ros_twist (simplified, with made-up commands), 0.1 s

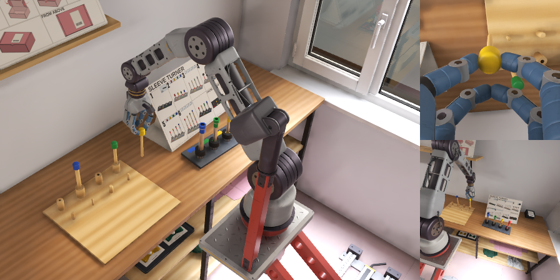R 827 1 257, 0 0 -100, 8 100 0, 18, tips 18 -17 146, 18 17 146, -18 7 142, -18 -5 142. Base. Camera -217 962 1425, 45 -61 -65, -77 -64 6

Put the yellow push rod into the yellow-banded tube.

twist: {linear: {x: -0.111, y: -0.183, z: 0.060}, angular: {x: 0.00, y: 0.00, z: 0.00}}
gripper: {position: 0.003}
thumb: {thumb_x: 0.000, thumb_y: 0.000, thumb_z: 0.000}
index: {index_x: 0.000, index_y: 0.000, index_z: 0.000}
middle: {middle_x: 0.000, middle_y: 0.000, middle_z: 0.000}
ring: {ring_x: 0.000, ring_y: 0.000, ring_z: 0.000}
cmd_vel: {linear: {x: 0.000, y: 0.000}, angular: {z: 0.00}}
